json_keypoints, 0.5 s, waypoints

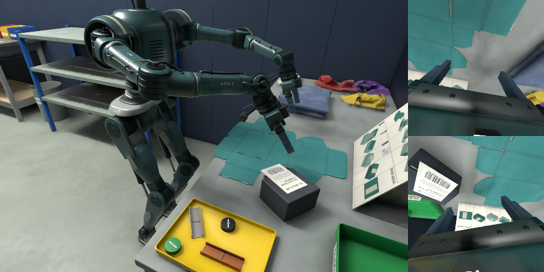R 666 -139 931, 54 3 -84, -32 93 -17, 110. L 644 205 922, 37 1 -93, 0 100 1, 110. Base. Camera 730 -848 1341, -39 77 -50, 89 45 0
{"right": {"points": [601.1, -143.2, 1031.7, 687.5, -199.9, 942.5, 645.4, -79.0, 919.8]}, "left": {"points": [599.3, 204.1, 1033.0, 644.4, 270.3, 922.5, 644.1, 140.4, 920.9]}, "base": [0.0, 0.0, 0.000]}

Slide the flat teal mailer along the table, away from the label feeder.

{"right": {"points": [592.8, -175.1, 1029.2, 636.0, -241.7, 918.2, 638.8, -111.7, 917.5]}, "left": {"points": [599.3, 204.1, 1032.6, 644.4, 270.4, 922.1, 644.1, 140.4, 920.5]}, "base": [0.0, -0.1, 0.000]}
